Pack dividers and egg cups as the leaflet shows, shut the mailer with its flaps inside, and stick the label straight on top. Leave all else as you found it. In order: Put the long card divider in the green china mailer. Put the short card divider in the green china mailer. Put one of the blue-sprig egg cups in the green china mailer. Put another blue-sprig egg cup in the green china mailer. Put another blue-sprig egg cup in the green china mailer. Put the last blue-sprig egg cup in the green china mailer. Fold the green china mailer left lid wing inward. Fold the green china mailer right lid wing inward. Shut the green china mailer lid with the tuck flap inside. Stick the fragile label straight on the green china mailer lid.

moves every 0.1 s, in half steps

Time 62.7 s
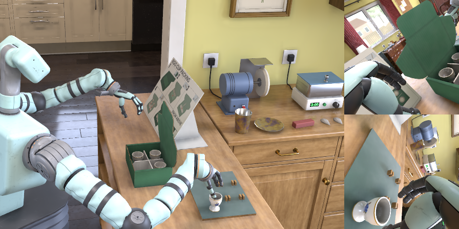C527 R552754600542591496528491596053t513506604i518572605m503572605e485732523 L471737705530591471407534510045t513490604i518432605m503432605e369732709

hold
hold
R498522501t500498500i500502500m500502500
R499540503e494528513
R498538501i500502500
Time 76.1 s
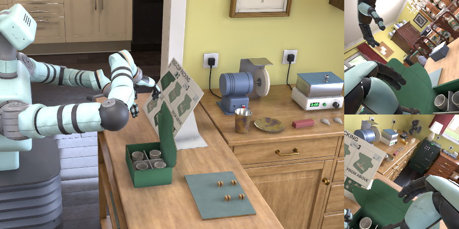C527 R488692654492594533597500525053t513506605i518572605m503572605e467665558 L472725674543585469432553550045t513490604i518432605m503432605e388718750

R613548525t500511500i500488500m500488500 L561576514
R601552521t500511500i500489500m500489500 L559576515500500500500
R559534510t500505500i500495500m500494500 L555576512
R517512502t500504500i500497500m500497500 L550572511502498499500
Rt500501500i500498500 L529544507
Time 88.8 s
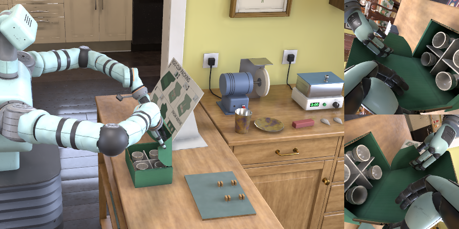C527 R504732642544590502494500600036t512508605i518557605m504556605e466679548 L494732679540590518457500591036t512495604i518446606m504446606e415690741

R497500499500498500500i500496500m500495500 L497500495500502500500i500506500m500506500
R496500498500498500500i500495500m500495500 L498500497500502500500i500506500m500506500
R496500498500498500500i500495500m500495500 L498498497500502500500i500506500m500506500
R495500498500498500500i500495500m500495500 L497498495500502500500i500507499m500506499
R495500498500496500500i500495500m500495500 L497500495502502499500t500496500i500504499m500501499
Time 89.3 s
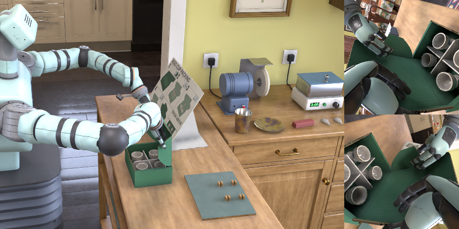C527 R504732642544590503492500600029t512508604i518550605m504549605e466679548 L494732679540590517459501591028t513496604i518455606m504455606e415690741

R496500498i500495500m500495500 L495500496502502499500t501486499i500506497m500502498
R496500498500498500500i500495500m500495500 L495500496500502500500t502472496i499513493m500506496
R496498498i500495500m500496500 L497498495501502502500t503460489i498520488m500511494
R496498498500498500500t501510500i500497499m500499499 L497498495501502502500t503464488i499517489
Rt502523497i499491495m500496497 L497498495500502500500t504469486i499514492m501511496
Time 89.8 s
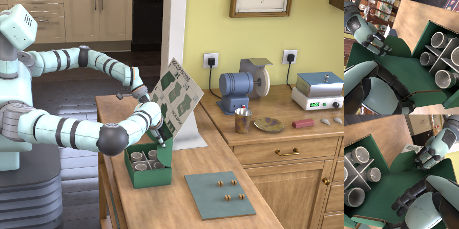C527 R503731642544590504489500599022t512508605i518543605m504542605e465678548 L494731679540590517461500592000t513476603i517467600m503462601e415690741

Rt503536491i499484490m500493495 Li497518490m502512496
Rt504540484i499481487m501490493 Lt504469485i497519488m502513495
Rt503530486i499487491m501493495 Lt504466483i497519486
Rt504530485i498481490m501490496 Lm501509494
Rt502516494i499490495m501495498 Lt504470487i498514490m501506496
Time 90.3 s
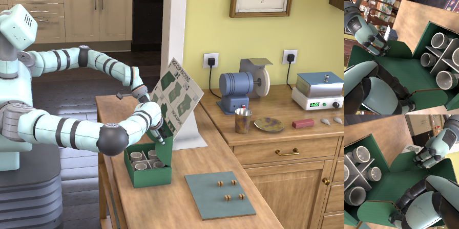C527 R503731642544590504489500599000t513526603i517535601m503537602e465678548 L494731679540590517462500592000t513477604i517469601m504466603e415690741

R497500495t500499500i500500499m500500499 Lt503474490i498511493m501505497
R498500492i500503499m499502499
R498496492t500500499m499503499
R492484491t500500499i500503500m499503500
R484468488t500499499i500503500m500503500 L498502497i498512492
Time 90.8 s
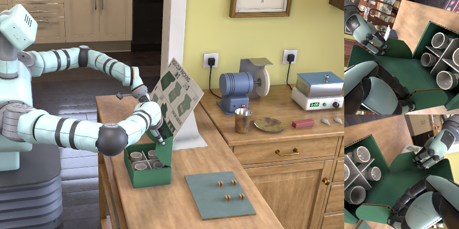C527 R503730641544590504489500599004t513522603i517537601m503539601e465677547 L494731679540590517462500592000t513477604i517468601m503465604e415690741

R479456480t500492501i500517503m499515503 Lt504473489i498513491m501506496
R478450469t500483501i500524504m499523503 Lt504469486i497515489m502508494
R483444457t500485502i500524504m500520503 Lt505466483i497517487m502509493
R483440445t500492501i501516502m501516502 Lt505465482i497518487m501510493
R487452452t500500501
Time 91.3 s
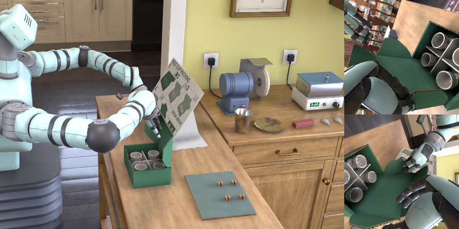C527 R498715632544590505489500599044t513507604i517564605m503563605e459670537 L494731679540590517462500592000t513477604i517469601m504465603e415690741

R492480474t500503500i501504500
Rt500504500i500502500
hold
hold
hold
hold
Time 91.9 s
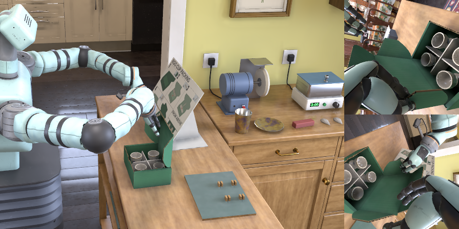C527 R497712629544590504489500599045t513511605i518568606m503567606e458668535 L494731679540590517462500592000t513477603i517469601m504465603e415690741

R496500500503496501500e508496509
R490498506506492503500e508498509
R484496512509488504500e508500509
R479496519512484505500e508504509
R476488523518480504500e508506509
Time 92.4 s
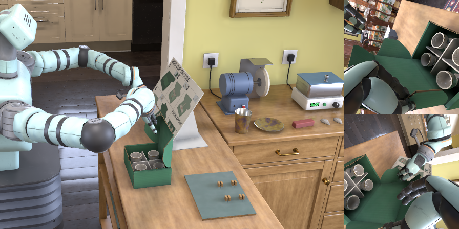C527 R494711633540590514481494598044t513511605i518568606m503568606e458668535 L494731679540590517462500592000t513477603i517469601m504465603e415690741

R474484526523478503500e507510508
R474476531530480504500e508510509 Lt507465483i497518486
R476468534534480504500e508510509
R480460534538484499500e508514509
R491452533542490497500e507514508
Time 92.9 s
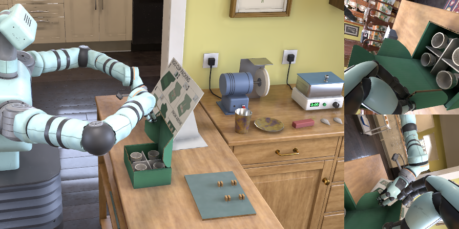C527 R488703643534583545464467587044t513511605i518568606m503568606e458670534 L494731679540590517462500592000t513477604i517469601m504465603e415690741

R501448527545496495500e507516508
R516448521545506495500e506522503
R532450512543516494500e506524503
R548456503537524493500e507518508 Lm501511492
R558466493529532495500e505518504
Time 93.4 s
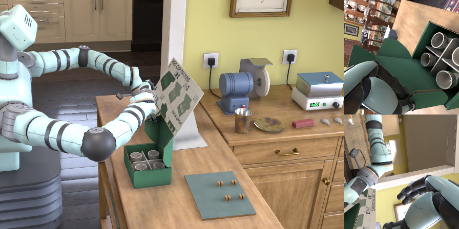C527 R495687650543558569468438572044t513511605i518568606m503568606e458674534 L494731679540590517462500592000t513477604i517469601m504465603e415690741

R563486481517540497500e503522505
R566506470507542501500
R563526465494542506500e504520502
R553546461483538510500e505518504
R540560457473530513500e504516502
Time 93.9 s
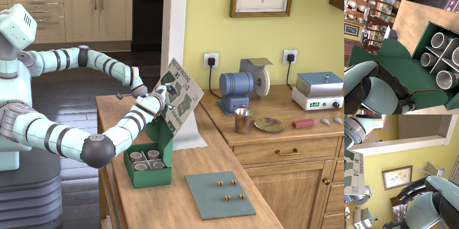C527 R513691642564559550497437578044t513511605i518568606m503568606e458680533 L494731679540590517462500592000t513477604i517469601m504465603e415690741

R523568455467522514500e504512507
R506570458461512517500e503508505
R492564461459500516500e503504505
R479556463460490515500e504502507
R474542466461484513500e505498509
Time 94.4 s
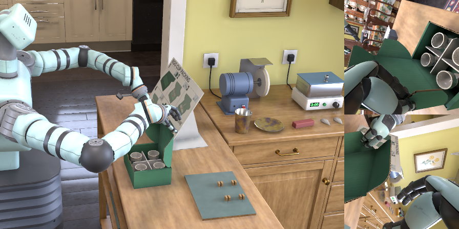C527 R514709630557579521509469595044t513511605i518568606m503568606e457682531 L494731679540590517462500592000t513477604i517469601m504465603e415690741

R472530470465476511500e505494509
R470518476470472508500e507490508
R470508480477472504500e507492508
R474502483481472504500e504490507
R478494485485474502500
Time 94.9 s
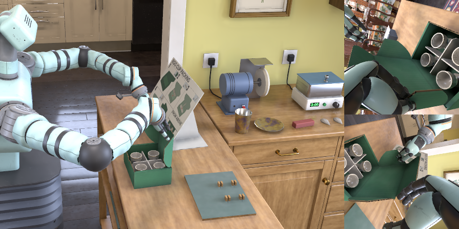C527 R506713624549587512485495599044t513511605i518568606m503568606e456680531 L494731679540590517462500592000t513477604i517469601m504465603e415690741

R481496490489478501500
R486500492494484501500
R492498493498490501500
hold
hold
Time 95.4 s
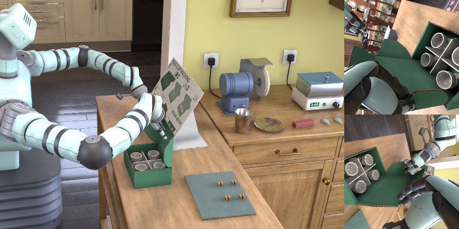C527 R503712623546588514472500596044t513511605i518568606m503568606e456679530 L494731679540590517462500592000t513477604i517469601m504465603e415690741

hold
R504532523500498500500
R510560547
R515566551499498498500
R515562547499498498500
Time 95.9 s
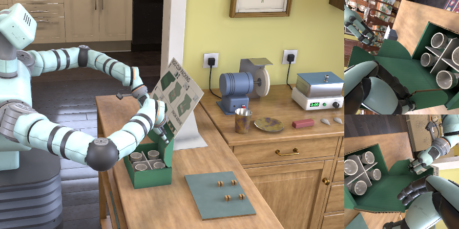C527 R505722631546588514471500596044t513511605i518568606m503568606e461685538 L494731679540590517462500592000t513477604i517469601m504465603e415690741

R514554533
R514544520500502500500
R510530513500512500500
R503518510500524500500
R496508509499536503500
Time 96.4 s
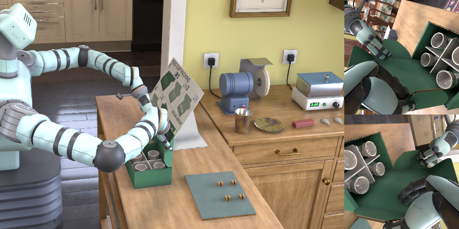C527 R509732638546588509479501598044t513511605i518568606m503568606e464690545 L494731679540590517462500592000t513477604i517469601m504465603e415690741

R490502510498542505500
R486500512498538505500
R487500514499528507500
R486502508501500506500e507492517
R487500501502474503500
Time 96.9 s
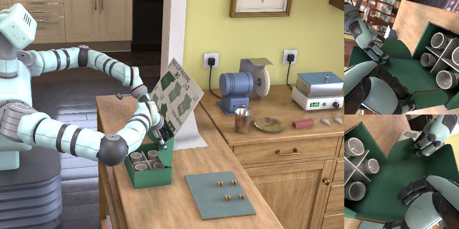C527 R506732641542591497503502600045t512510605i518568606m503568606e465687548 L494731679540590517462500592000t513477604i517469601m504465603e415690741

R492500498501478502500
hold
hold
R498502497500498500500t501500500i500497500m500497500 Lt507465483i497518486m501512492
Ri500495500m500494500
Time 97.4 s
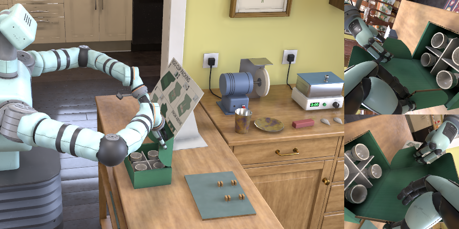C527 R505732641541591502493501600045t512510605i518567606m503567606e465687548 L494731679540590517462500592000t513477604i517469601m504465603e415690741

R496500498500498500500i500495500
Ri500494500m500494500
R496500498500498500500i500494500m500494500
Ri500494500m500494500
R496500498501498502500i500494500m500494500
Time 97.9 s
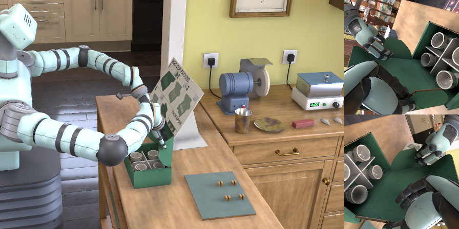C527 R505732641541591502491501600036t513510605i518558606m503558606e465687548 L494731679540590517462500592000t514477604i517469601m504466603e415690741

Ri500494500m500494500
R497500499500498500500i500494500m500494500
R497500499500496500500t500501500i500494500m500494500
R496498498i500493500m500494500
R498498497500498500500i500493500m500494500
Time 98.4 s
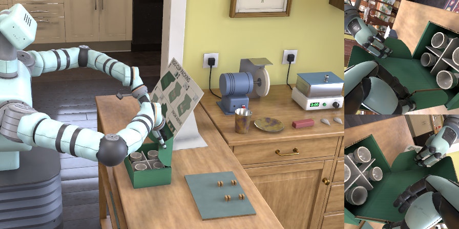C527 R504732641540591504489501599027t513509605i518549606m503549606e465687548 L494731679540590517462500592000t514477604i517469601m504466603e415690741

R498500497i500493500m500494500
R496500498502498499500t500507500i500496499m500498499
Rt501520497i499490495m500496497 Lt507465483m502512491
R497500499500498500500t503534491i499483490m501492495
R497500499t504539484i498480486m501490493
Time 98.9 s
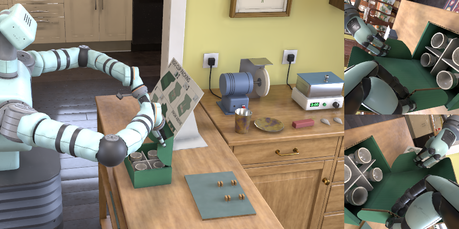C527 R504731641541591505487501599002t513524603i517536601m504541603e465687547 L494731679540590517462500592000t514477604i517469601m504467603e415690741

R496500498500498500500t503529486i499486490
Rt504531485i498481489m500490496
Ri498480489 Li497519485m501510492
Rt505531484i497479487m501488495
R499500498t505533482i497479485
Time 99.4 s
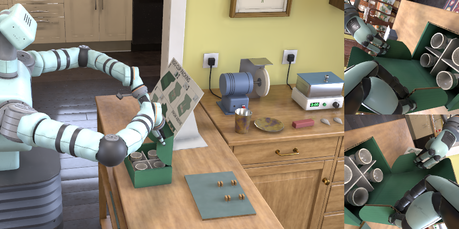C527 R504731641540591505486501599000t512525603i517534602m504537603e465687547 L494731679540590517462500592000t514477604i517469601m504467603e415690741

hold
R496502498501500497500 L497502495501500497500
R485508497505500488500 L487506489505500488500
R471512498508500477500 L476512482508500477500
R467514494508500473500 L471516482508500473500
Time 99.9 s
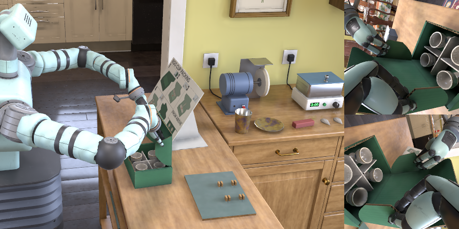C527 R500733641551586508486499599000t513525603i517533602m504536603e463690543 L491732677550584520462500592000t515477604i517469601m504467602e412693743

R467516491509500472500 L471516485507500471500
R470518492509498472500 L472518486508500470500
R470520492508498470500 L472522486508500470500
R472522491508500470500 L473524488508500470500
R473524492511500471500t505535481m501492495 L473524490508502470500
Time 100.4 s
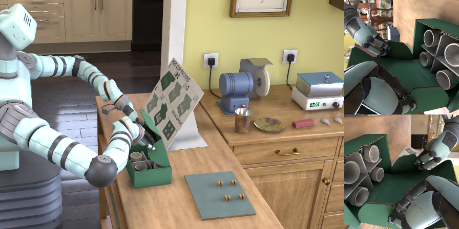C527 R494736640570570514485496599000t513525603i517534602m504536603e458701538 L485736675569568526462503593000t515477604i517469601m504467602e406705745

R474526491511500471500 L475526489508502470500
R474528491508500470500 L477528488508500470500
R477528492508500470500 L478530489508500470500
R480528493511500471500 L479530491508500470500
R483530491511500471500 L480530493508500470500
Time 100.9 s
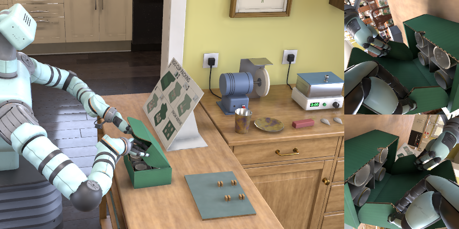C527 R489742638586548519483492598000t514525603i517534602m504535603e448719533 L479741673585544530464506593000t515477604i517469601m504467602e396722743

R484530488509500472500 L483530494509500472500e458548491
R489520493505500481500 L489522497506500483500
R495510496
hold
Lt505465483
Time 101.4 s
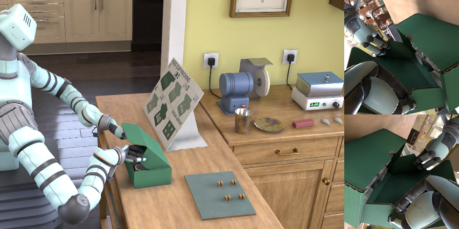C527 R487746637591535521481490598000t513525603i517534602m504536603e440728532 L477745673589532532465506593000t514477604i517469601m504467602e391729741

Lt504471489i497515489m501507495
L499502498499498498500t501490498i499505497m500503498
Lt500501500i500499500m500499500
L500500496500498500500i500499501m500499500
Lt501501499i500498501m500498500
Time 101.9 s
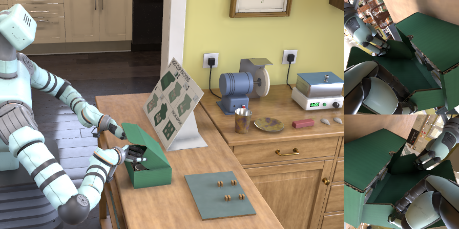C527 R487746637591535521482490598000t513525603i517534602m504536603e440728532 L477745673589531533463507593002t513481604i517467602m504466603e390730741

L499502498500502500500t501501499i500498501m500498500
L497502502t501503499i500492501m500492500
L491500500500502500500t500507500i501479502m500485501
L484496500t499510501i501471504m500476503
L470492496t499513501i501474503m500476503
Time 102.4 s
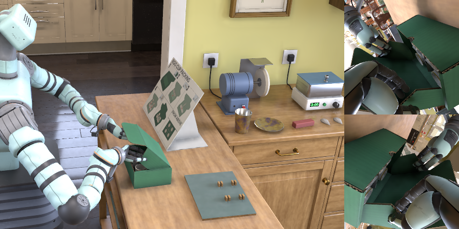C527 R487746637591535521481490598000t513525603i517534602m504536603e440728532 L473744674589532532465507593037t513491604i518440606m504442605e388729743

L457490497498500501500t499515501i500477501m500478502
L452492513495500507500t500516500i500481499m499478500
L455494535492500514500t500513499i500484499m499483499
L464498550488500519500t500507500
L476496555483502523500t500501500m500495500
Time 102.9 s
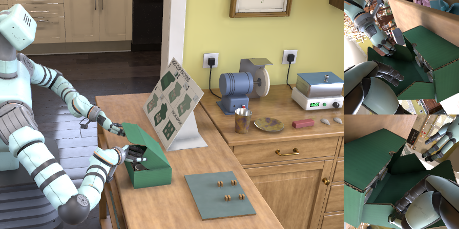C527 R487746637591535521481490598000t513525603i517534602m504536603e440728532 L463743682585544528464510593075t513507604i518419605m503420605e380723750

L494490547479502532500t500497500
L513482534474502540500t500496500
L523478528473502541500e524384530
Rt505534482i497479484m501491494 L525476525471502542500e529382518
L527474524472502544500e532382507
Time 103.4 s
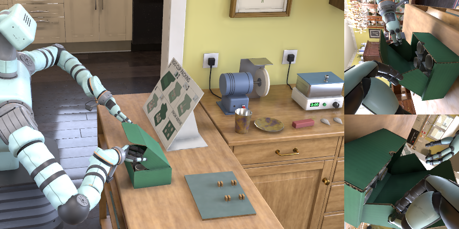C527 R487746637591535521482490598000t513525603i517534602m504536603e440728532 L467738691563577511461519590072t513503604i518419605m503418605e382696759

L531476522472502544500
L542480513474500540500e550398483
L553482504477498536500e557446475
L566490479479498535500e571500467
L578498451480500534500
